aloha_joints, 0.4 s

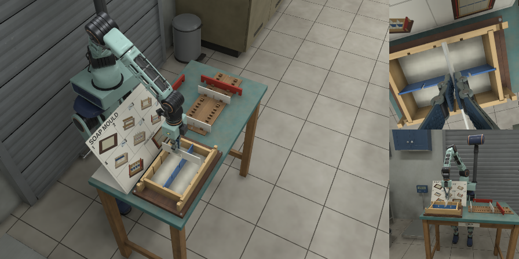R joints 35 35 31 102 -21 50 -3, 512 -90 138, -1 2 -100, -15 99 2, 4. Torso joints 389. Base. Camera 1171 -824 1395, -40 52 -76, 80 60 -1
[0.603, 0.607, 0.536, 1.784, -0.367, 0.867, -0.052, 0.03, 0.389, 0.000, 0.000, 0.000]

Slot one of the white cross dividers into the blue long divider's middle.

[0.627, 0.639, 0.516, 1.748, -0.381, 0.865, -0.094, 0.00, 0.390, 0.000, 0.000, 0.000]
